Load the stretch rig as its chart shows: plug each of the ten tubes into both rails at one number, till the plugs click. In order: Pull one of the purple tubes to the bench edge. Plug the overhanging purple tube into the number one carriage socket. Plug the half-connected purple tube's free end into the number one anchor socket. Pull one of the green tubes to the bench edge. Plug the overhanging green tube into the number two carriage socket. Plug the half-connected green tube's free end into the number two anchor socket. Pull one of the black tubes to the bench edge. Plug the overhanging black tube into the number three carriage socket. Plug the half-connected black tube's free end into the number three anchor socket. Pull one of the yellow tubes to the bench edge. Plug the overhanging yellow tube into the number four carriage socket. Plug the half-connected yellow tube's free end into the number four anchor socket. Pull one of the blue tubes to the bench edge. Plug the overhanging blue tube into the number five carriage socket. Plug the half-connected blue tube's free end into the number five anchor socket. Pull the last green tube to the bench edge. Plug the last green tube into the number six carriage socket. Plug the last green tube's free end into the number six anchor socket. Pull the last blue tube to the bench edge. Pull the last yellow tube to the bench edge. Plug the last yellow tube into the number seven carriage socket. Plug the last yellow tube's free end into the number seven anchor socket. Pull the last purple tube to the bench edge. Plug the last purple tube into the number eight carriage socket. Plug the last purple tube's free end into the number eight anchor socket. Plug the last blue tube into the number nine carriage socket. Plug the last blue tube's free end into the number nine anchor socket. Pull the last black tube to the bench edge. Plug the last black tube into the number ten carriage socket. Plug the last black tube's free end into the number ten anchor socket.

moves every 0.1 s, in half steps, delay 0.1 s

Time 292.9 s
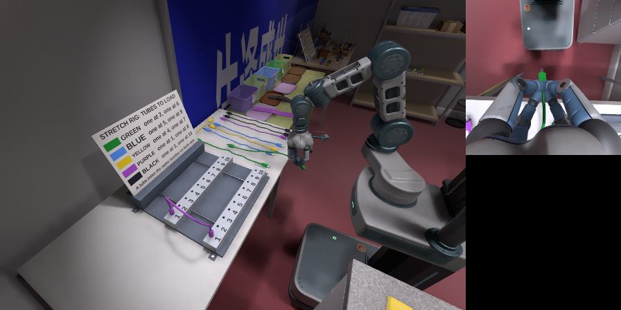C541 R581660427516598491407512466005t500489657i509500659m500513660r485500659e624554425

R528344484515468530500
R526344484517466530500
R522356484516464526500
R518372480516458522500e582504511
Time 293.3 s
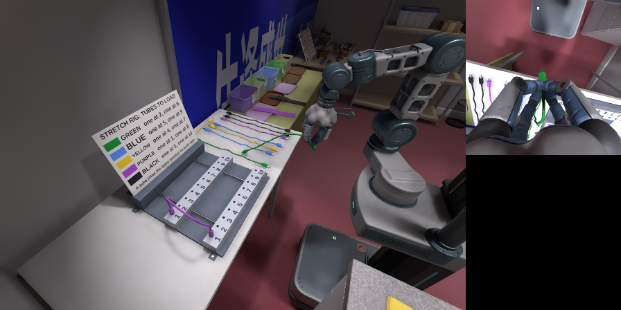C541 R586628424494600503416497446005t500489657i509500659m500513660r485500659e657547420

R510400474516448514500e542504519
R505426466518440508500e506500522
R495456460518430500500
R489478456516422494500
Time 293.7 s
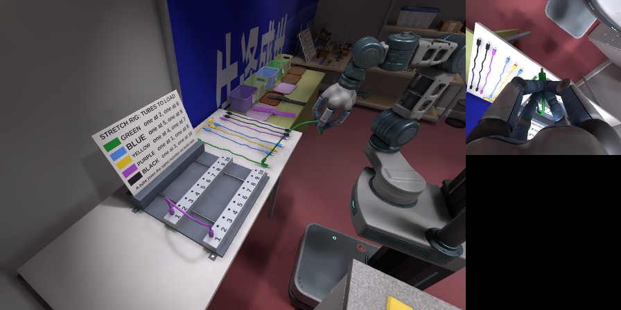C541 R588608417481598510449499414005t500489657i509500659m500513660r486500659e668548424

R487492454516420492500
R485496452516420492500
R481504444514424492500
R471514436512432492500
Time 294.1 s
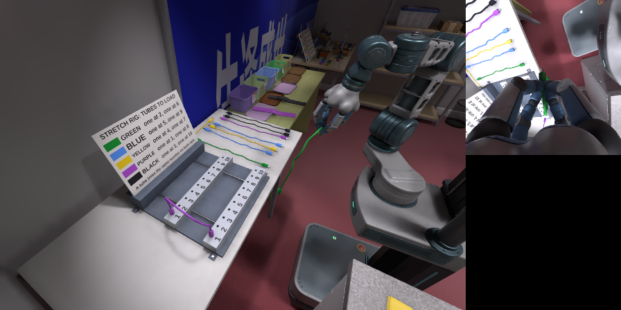C541 R585607407482598510504511401005t500489657i509500659m500513660r486500659e660547423

R457528425510440492500
R446540413506448494500
R438550401502456496500
R432558395500462496500
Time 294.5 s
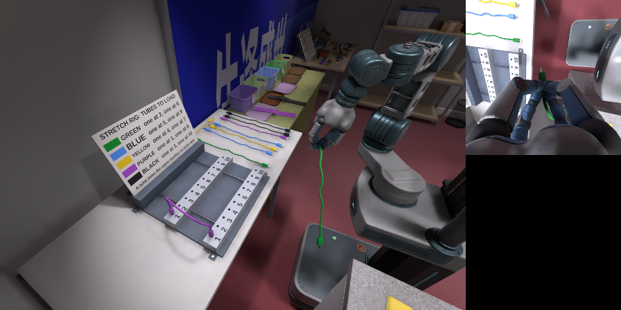C541 R574615390483598509542515410005t500489657i509500659m500513660r486500659e646547418

R428562391500464496500
R426564391500464496500
R426564391500464498500
R426564393498464498500
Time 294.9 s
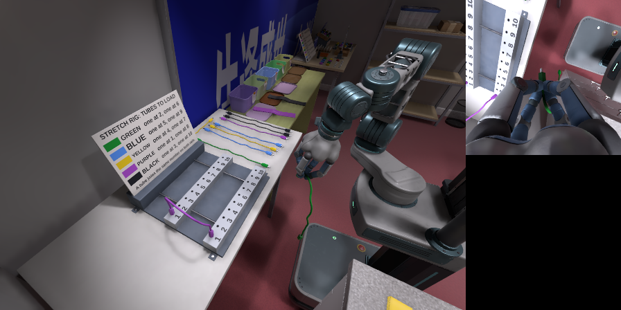C541 R561626370485599506562514423005t500489657i509500659m500513660r486500659e630548409

R424562399494466498500
R420558407490472496500
R409550426482482494500
R397544446474492492500
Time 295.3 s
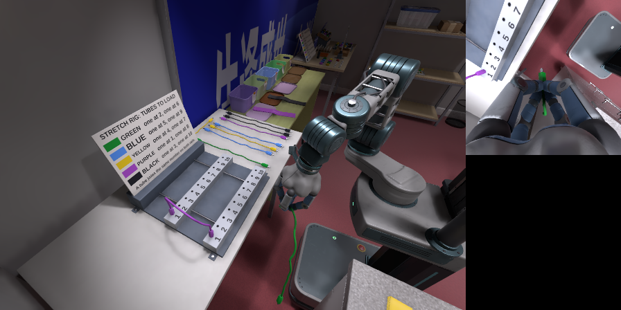C541 R545639349488599500578509439005t500489657i509500659m500513660r486500659e610555394

R388534474466504491500
R382524492460514489500
R376514512458520491500
R372506526458526493500
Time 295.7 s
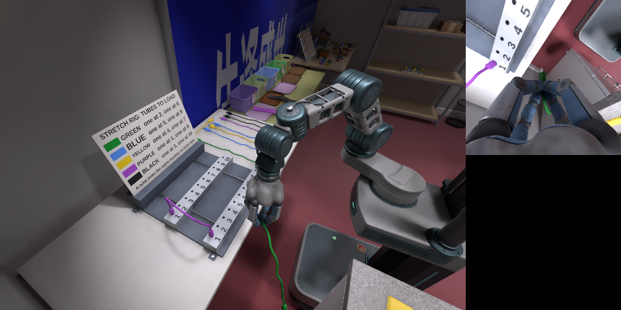C541 R519646343495597475575487435005t500489657i509500659m500513660r486500659e583567393

R375498536460528495500
R379498538464528495500
R409512532472524494500
R446530521482514496500
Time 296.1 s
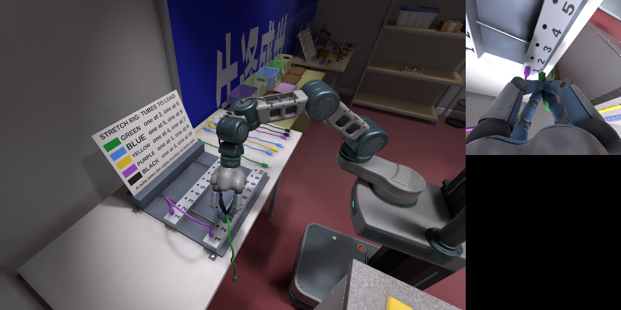C541 R496647349493589454562468428005t500489657i509500659m500513660r486500659e564577399

R478528510490506500500
hold
hold
R500498502500502500500
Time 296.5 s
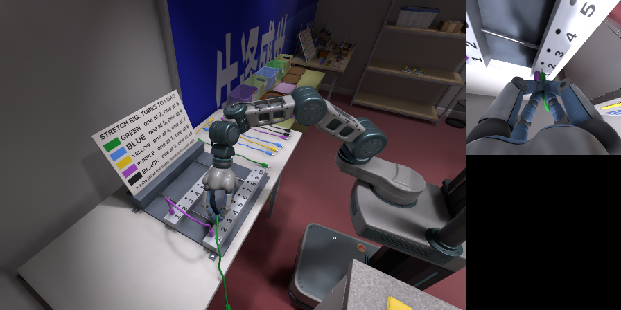C541 R493650350492587451560465428005t500489657i509500659m500513660r486500659e561581400

hold
hold
R500500500
hold
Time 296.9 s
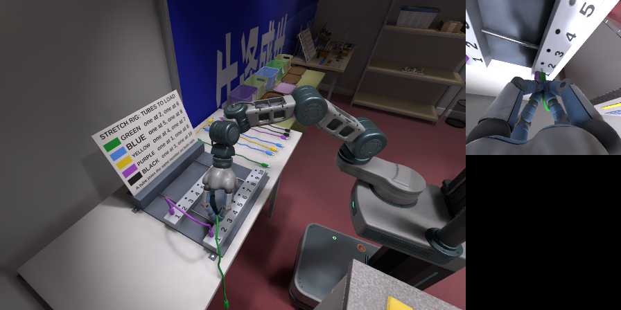C541 R493650350491587451559465428005t500489657i509500659m500513660r486500659e562580400

R500504502
R504512506
R504518508
R502518500
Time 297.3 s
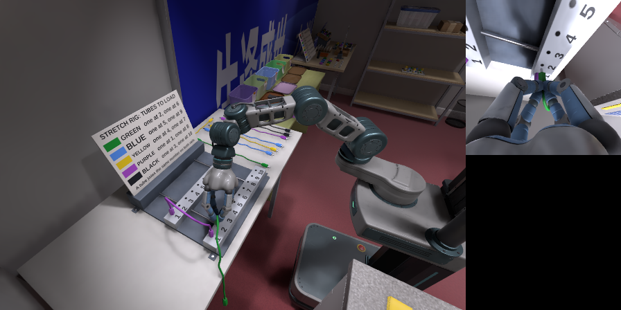C541 R493652351491587451559465428005t500489657i509500659m500513660r486500659e562581400

R500514494
R498510496
R498508506
R496510512
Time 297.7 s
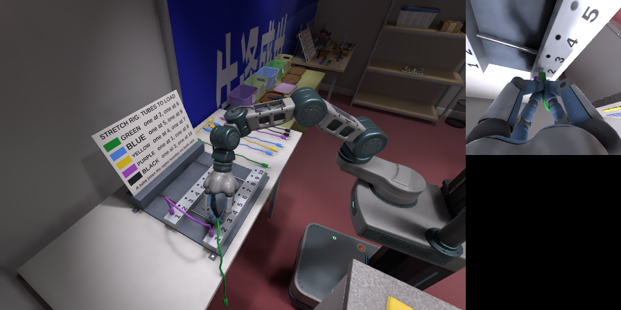C541 R493655350491587451559465428005t500489657i509500659m500513660r486500659e562582400

R496516512
R498524508
R500530504
R502534502e498518502
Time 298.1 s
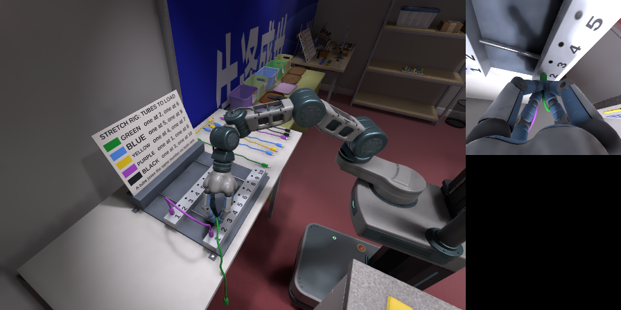C541 R493657352491586450560465428005t500489657i509500659m500513660r486500659e561583402

R500536502e498520502
hold
hold
R498514500
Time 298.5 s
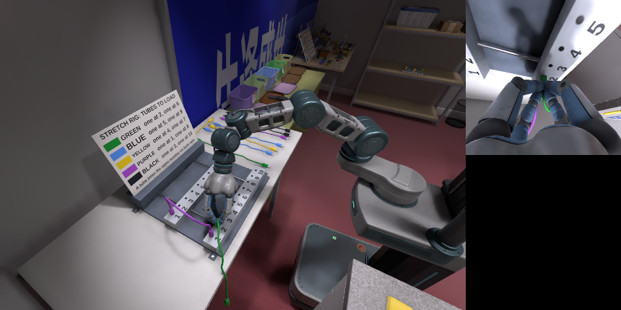C541 R493659352490586450560465428005t500489657i509500658m500513660r486500659e561585402

R498504500
R498494498
R500488500
R500490500
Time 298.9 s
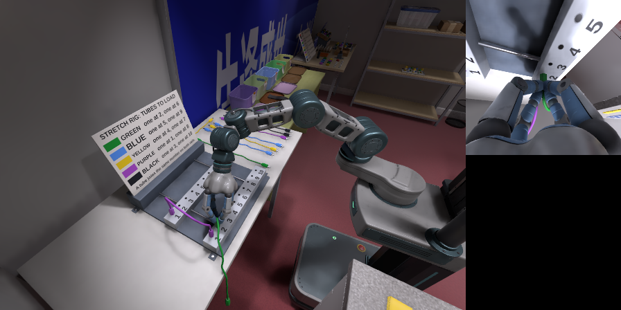C541 R493658352491586450559464428005t500489657i509500659m500513660r486500659e561584402

hold
Rt500506497i488500494m500484492r513500494
Rt500507497i487500493m500483491r514500493
Rt500508496i486500492m500482490r515500492
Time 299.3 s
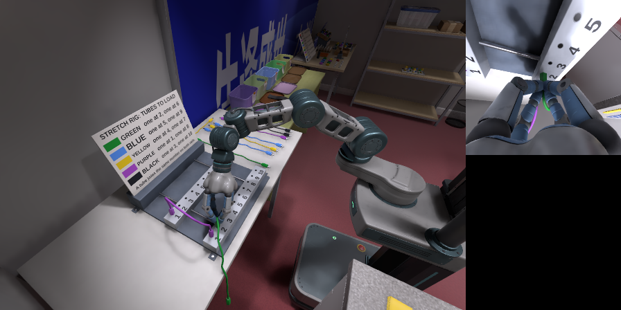C541 R493657352492587451559465428004t500489657i509500659m500513660r486500659e561584402

R500496500t500507496
Rt500500498i496500496m500492494r506500495
Rt500490500i509500499m500506497r494500498
Rt500485500i517500499m500513497r488500498
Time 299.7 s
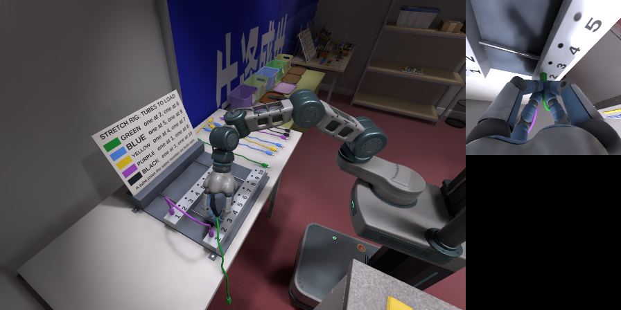C541 R493657352492587451559465428006t500488657i510500658m500513660r486500658e561584402

Rt500487501m500513498r487500499
Rm500511498r491500500
Rm500504500r497500500
hold
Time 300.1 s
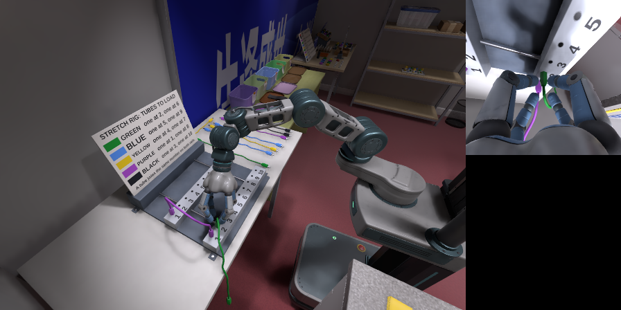C541 R493656352491587451559465428034t500474657i526500657m500527657r473500657e561583402

hold
hold
R502496504
R508484520
R515472536
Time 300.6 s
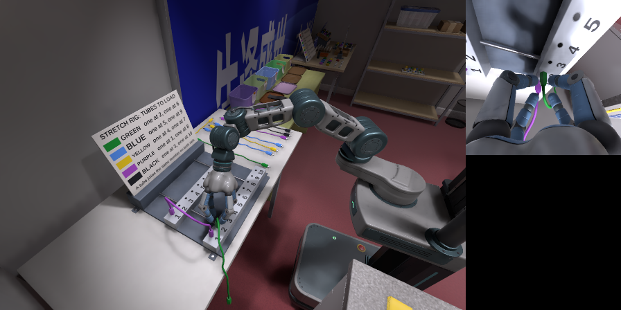C541 R493656353491587451559465428034t500474657i526500657m500527657r474500657e561583402

R523470540500502500500
R534478525500506500500
R556492501500516500500
R580506477500528500500
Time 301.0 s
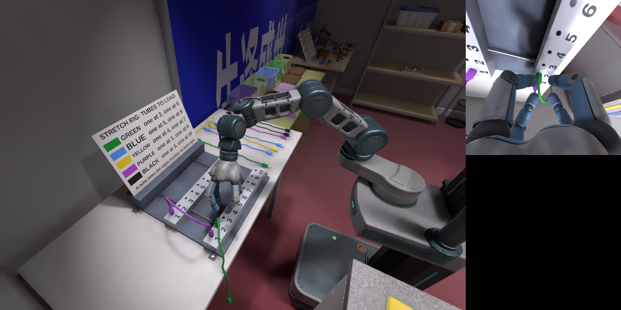C541 R498651359489586451557465426034t500474657i526500657m500527657r474500657e567578407

R601518456498538500500
R607530444498542500500
R599538440498544502500
R581546439498544502500
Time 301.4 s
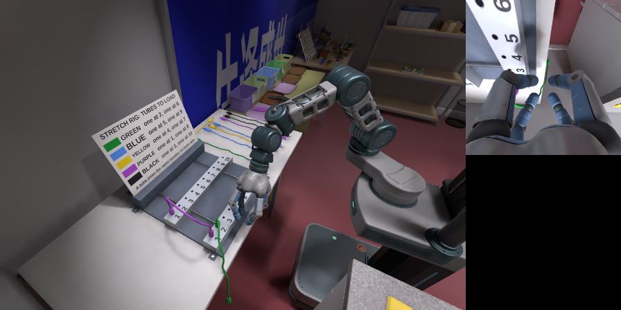C541 R520657348474585455531463412034t500474657i526500657m500527657r474500657e593564403

R559556437496544504500e547496449
R535564437496546504500
R519568438496546506500
R507564442494540506500
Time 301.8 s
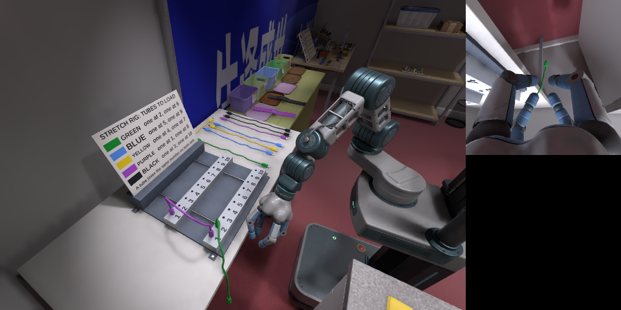C541 R528667337460583462506461408034t500474657i526500657m500527657r474500657e598564394

R501550456496528506500
R500530472496518504500
R500514486498510502500
hold
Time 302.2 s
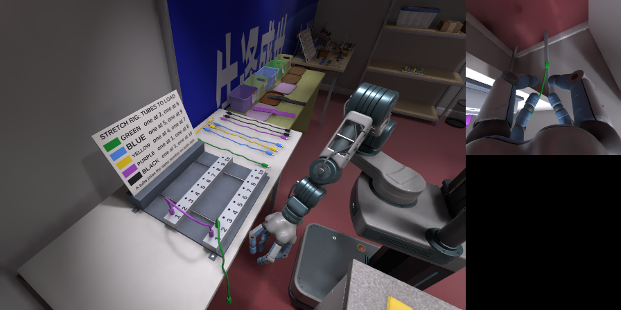C541 R528676329450581468490458410034t500474657i526500657m500527657r474500657e597570382

hold
hold
R494508492500504498500
R488516484502512498500
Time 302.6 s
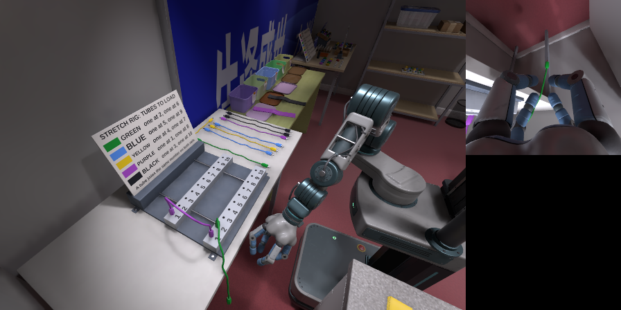C541 R528677329450581469489458410034t500474657i526500657m500527657r474500657e597570381

R477532470502524496500
R469542459502534496500
R461552451502540496500
R459554447502542498500
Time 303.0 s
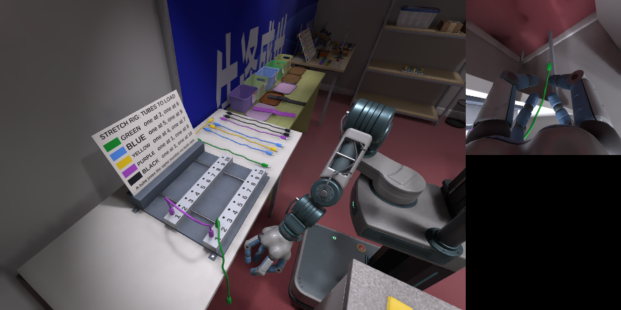C541 R522685322447583481468460414034t500474657i526500657m500527657r474500657e591579368

R459556447502544500500
R461554447500544504500
R461552449500542506500
R465548453500538506500
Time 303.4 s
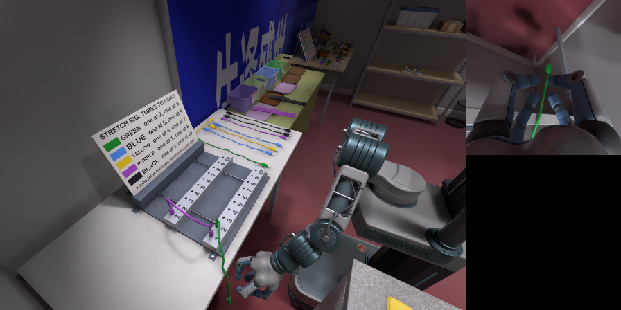C541 R513697311444583499443460428034t500474657i526500657m500527657r474500657e585594349

R473538464500530506500
R484524478500520506500e491550462
R492510490
hold
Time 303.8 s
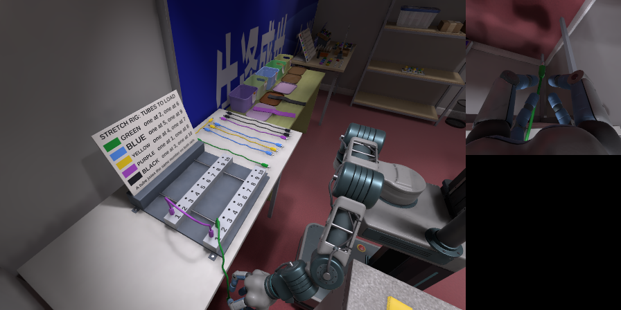C541 R509702306442581508434459437034t500474657i526500657m500527657r474500657e582603340

R500500500500500500500
hold
R500500500
R498506504500500502500
R494518508500500506500
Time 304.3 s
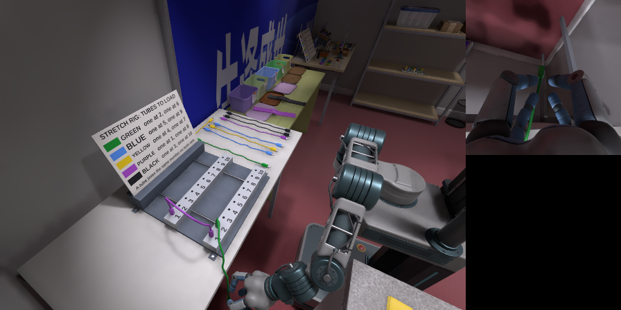C541 R509703306441581508434458438034t500474657i526500657m500527657r474500657e582605340

R488526512500500506500
R484528508
R480528504500500502500
R480528502
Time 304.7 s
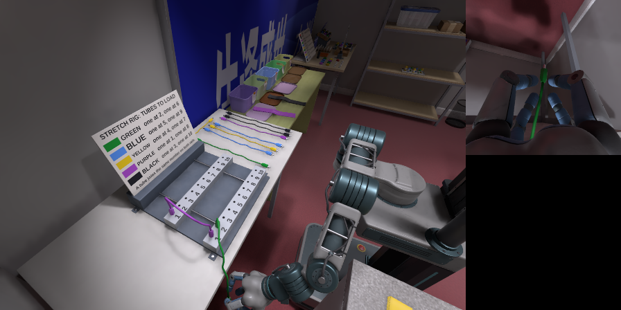C541 R506708308439579508435456438034t500474657i526500657m500527657r474500657e581608340

R484520502
R492510504
hold
hold
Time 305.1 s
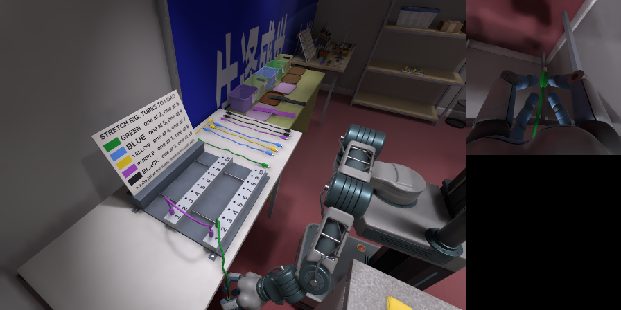C541 R503711308439579508435456438034t500474657i526500657m500527657r474500657e579612339

Rt500505500i495500500m500495500r504500500
R500500500
Rt500505500m500495500
Rt500505500i495500500m500495500r504500500
Rt500505500i495500500m500495500
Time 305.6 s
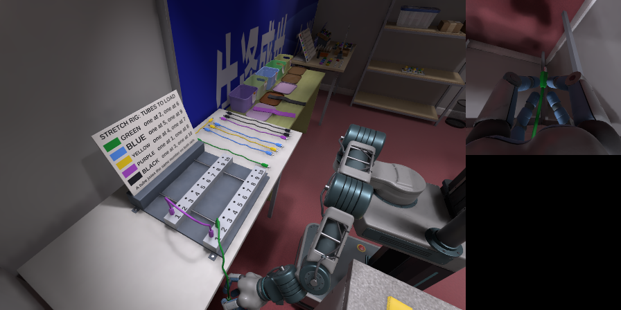C541 R503711308439579508435456438024t500479658i521500657m500522657r477500657e579612339

Rt500505500i495500500m500495500r504500501
Rt500505500i495500500m500495500r504500501
Rt500505500i495500500m500495500r504500500
Rt500505500i495500500m500495500r506500500
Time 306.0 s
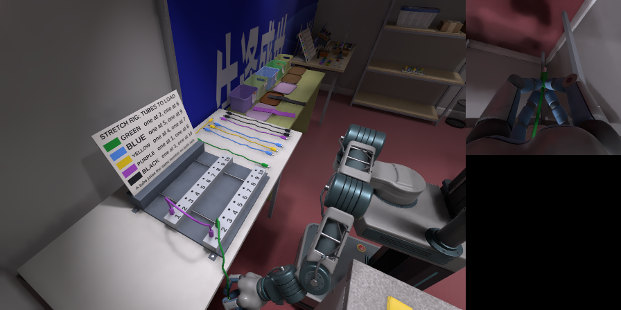C541 R503711308439579508435456438013t500485658i516500657m500517657r481500658e579612339

Rt500505500i495500500m500495500r506500500
Rt500506500i495500500m500495500r506500500
Rt500506499i494500499m500494499r507500499
Rt500505499i493500499m500492499r503500498
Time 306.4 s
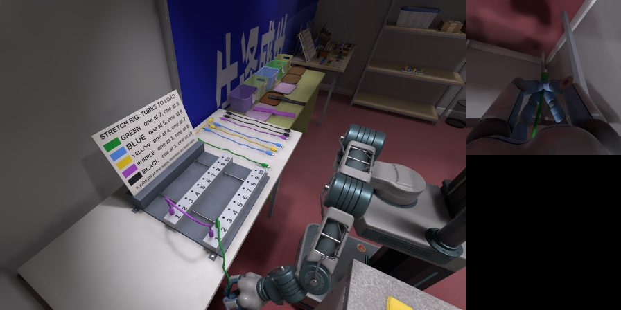C541 R503711308439579508435456438004t500490659i512500659m500513659r485500659e579612339

Rt500502498i492500499m500491498
Rt500502498i491500498m500496498
Rt500505498m500494497r505500498
Rt500510496i487500493m500487493r513500494
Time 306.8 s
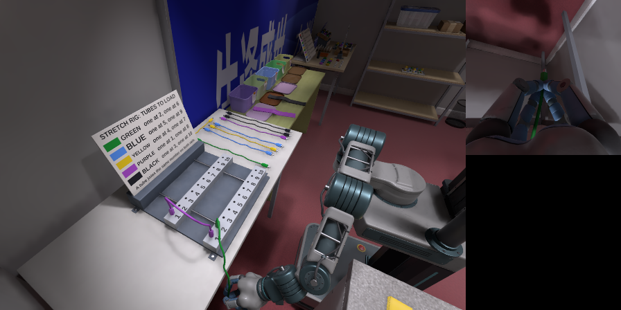C541 R503711308439579508435456438004t500489659i511500660m500512660r484500659e579612339

Rm500486493
hold
hold
hold
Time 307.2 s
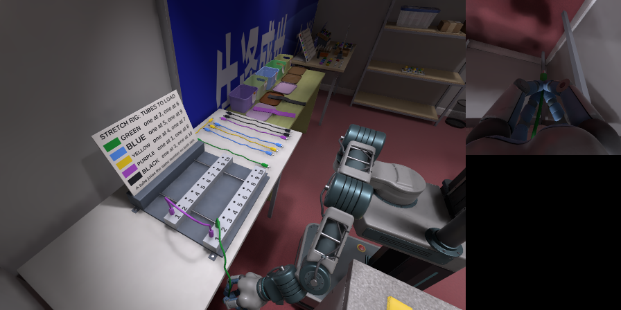C541 R503711308439579508435456438002t500490659i510500660m500511659r485500659e579612339

hold
R508490500
R520480500
R536460497
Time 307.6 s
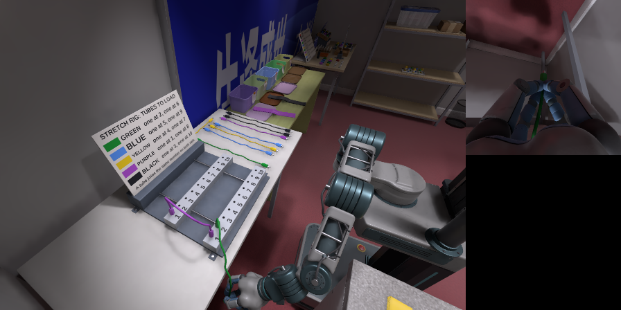C541 R505710308439579508435456438002t500490659i510500660m500511659r485500659e579612339

R548446499
R554430507500496498500
R556420523502492496500
R551404545502484494500
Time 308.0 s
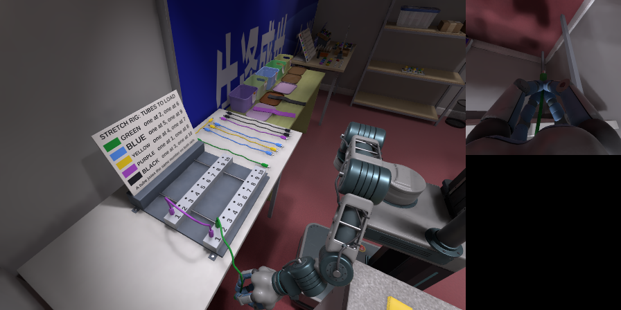C541 R514698309439579507437456436002t500490659i510500660m500511659r485500659e586601342

R547394561502478492500e546394595
R541386577502474490500
R539382585502472490500
R530384587502470490500t500509495i487500493
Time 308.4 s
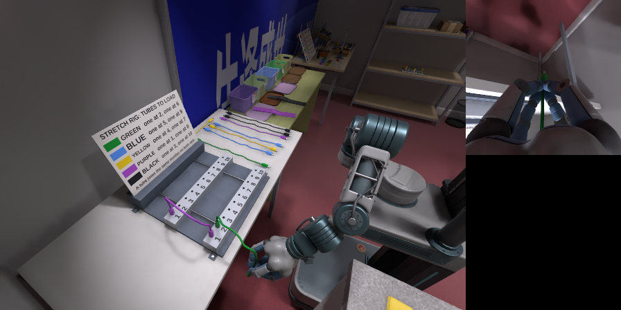C541 R524676322442582498446460426002t500490659i510500660m500511659r485500659e596580360

R516388588500472492500
R488400588500478494500i488500493
R460412587500484496500
R427424581500490496500i487500493
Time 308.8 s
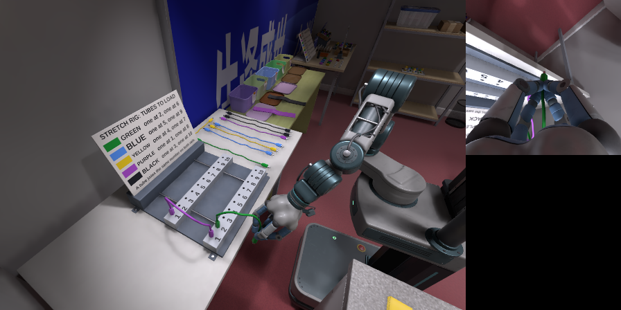C541 R526654339447584488458462418002t500490659i510500660m500511659r485500659e605561384

R403434580t500510495i486500493m500485493r513500494
R387450574500498498500t500509496i488500494m500487494r512500495
R381466568i487500493m500487493e436528521
R377480560t500510495i486500492m500486492r513500493
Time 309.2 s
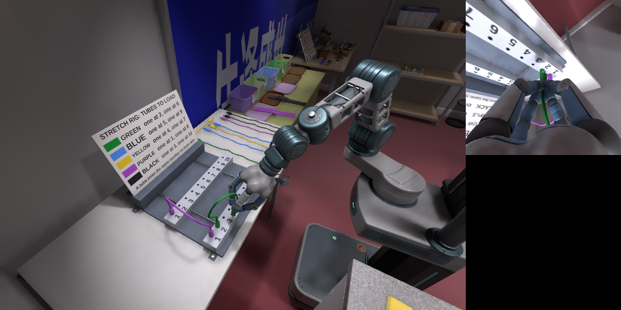C541 R502641357449585486461463416002t500491659i510500660m500511660r485500659e596561395

R377494554500500500500t500511494i485500491m500484491r514500492
R377506544500500498500t500512494i483500491m500483491r516500492
R379518538502500498500t500512493i482500490m500482490r517500491
R383522534t500513493i481500489m500480489r518500491
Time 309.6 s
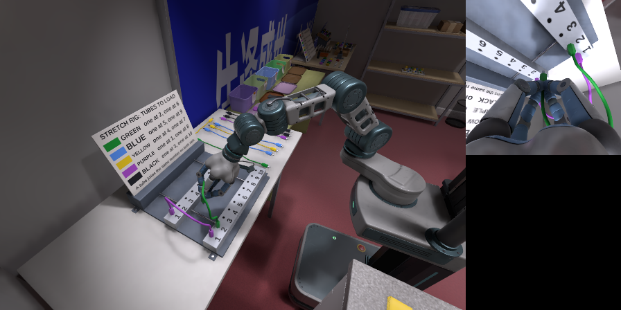C541 R477642367451586486460464416001t500491659i510500659m500511660r485500659e576571395

R393526530500500500500t500514492i480500488m500479488r519500490
R426534521t500515492i479500487m500478487r520500489
R462542511t500515491i478500486m500477486r521500488
R488528502t500516491i477500486m500476486r522500488
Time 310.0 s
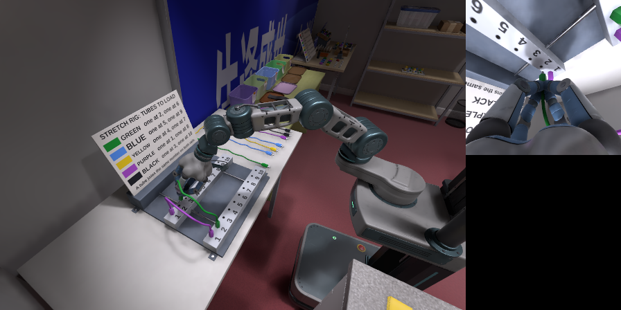C541 R461649372452587486460465415001t500491659i510500659m500511659r486500659e562582394

Rt500517490i476500485m500475484r524500486
Rt500518490i475500484m500474484r525500486
Rt500518489i474500483m500473483r526500485
R500500500t500519489i473500482m500471482r527500484
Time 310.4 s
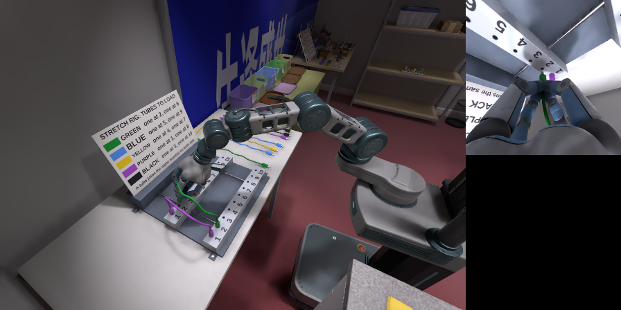C541 R460650372452586486460464416001t500491659i510500659m500511659r486500658e562582394

R500504500t500520488i472500481m500470481r528500483
R502512500t500521487i471500480m500469480r529500482
R500520500i470500479m500468479r530500481
R496520500t500522486i469500478m500467477r531500480
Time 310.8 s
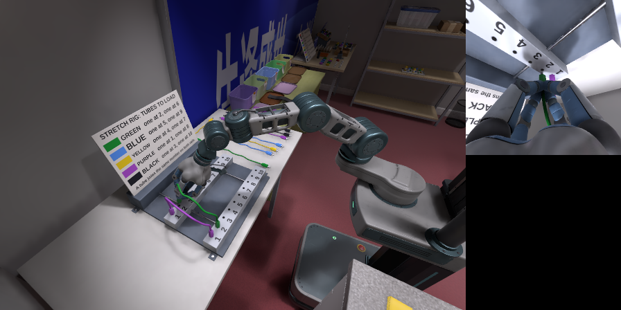C541 R461652372451586486460464416001t500491659i509500659m500511659r486500658e562583394

R490516498t500523485i468500477r531500479
R486512498i467500477m500466476r532500479
R486516500e488522498
R492524502e488522500
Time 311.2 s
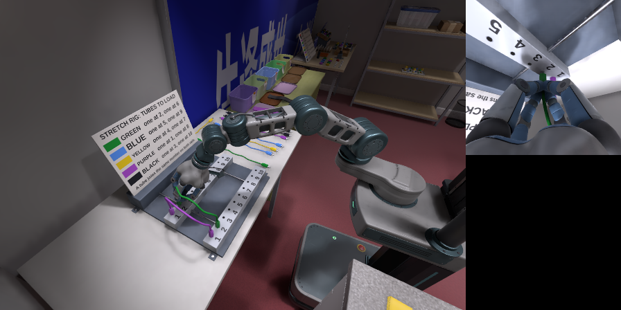C541 R458655371451586486460464416000t500491659i509500659m500511659r486500658e560585393

R498534502t500521487i470500480m500469479r529500482
R500536502t500517490i476500485m500474484r523500486
R500542500t500513493i482500490m500480489r518500491
Rt500509495i488500493m500486493r512500494
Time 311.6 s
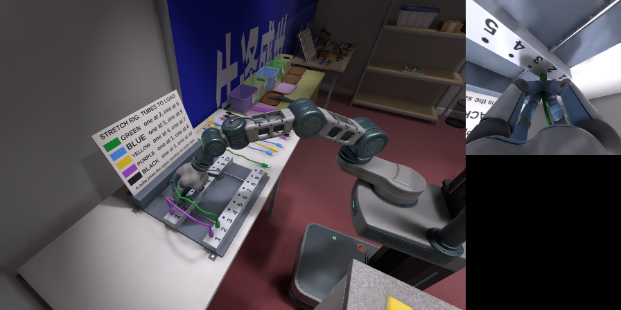C541 R458658372450586486461464416001t500491659i509500659m500511659r486500658e559588394

R500530500t500509496i488500494m500487494r511500495
hold
hold
R500518500
R500508500
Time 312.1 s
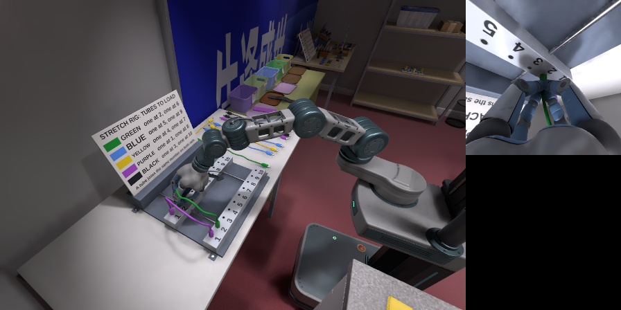C541 R458658372450585486461463416001t500491659i510500659m500511660r486500659e559588394

R500496500m500487493
R500488500
R500490500
Ri487500493
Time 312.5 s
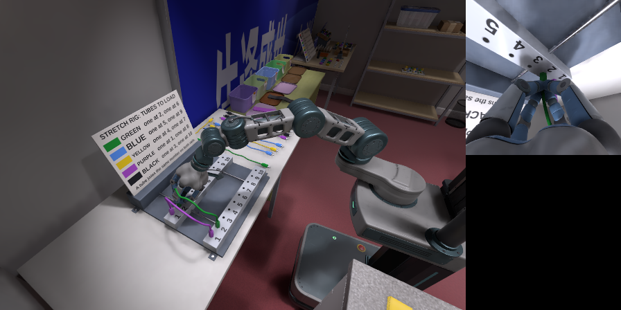C541 R458657372452586486460464416001t500491659i511500660m500511660r485500659e559587393

Rt500510494i486500492m500485492r513500493
Rt500511494i484500491m500484491r514500492
Ri483500491m500483491r515500492
Rt500509495i486500492m500486492r513500493
Rt500498497i498500495m500498495r503500496
Rt500488499i511500498m500511498r492500499
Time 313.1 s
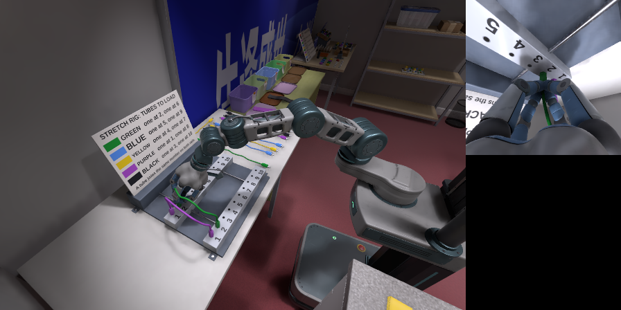C541 R458657372452587486460464416001t500491659i510500659m500511659r486500659e559587393

Rt500486500i516500499m500515498r488500499
Rt500486500m500515499r488500500
Ri508500500m500512499r493500500
Rr498500500
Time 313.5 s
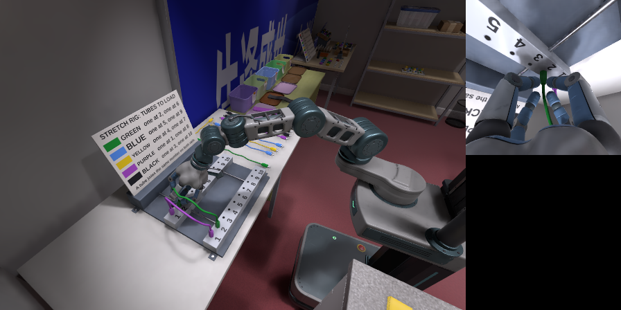C541 R458656372451586486460464416028t500477658i523500658m500524657r476500657e559587393

Rt500499500m500504500
hold
hold
R506492506m500499500
R518478516m500498501
